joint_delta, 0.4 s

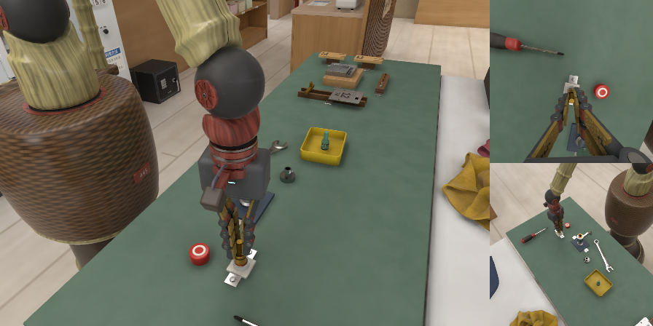R joints 20 21 35 92 0 32 -116, 545 -188 882, 0 0 -100, -99 -10 0, 9. Torso joints 260. Camera 695 -522 1302, -31 76 -58, 94 35 -4

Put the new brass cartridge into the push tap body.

R499455478517500551501491
